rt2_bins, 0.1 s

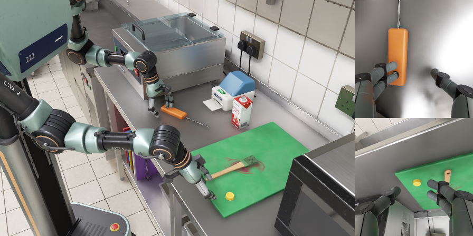R 660 -96 970, 46 26 -85, -50 87 -1, 49, tips 0 -33 146, 12 32 147, -12 32 147. L 369 319 913, 25 6 -97, -34 -93 -15, 61, tips 0 40 145, 12 -39 147, -12 -39 146. Camera 769 -733 1706, -24 76 -60, 95 30 -1

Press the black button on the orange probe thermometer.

0 128 128 128 128 128 128 156 128 128 128 128 128 128 128 128 128 129 129 134 128 130 128 131 128 128 128 128 128 128 128 128 128
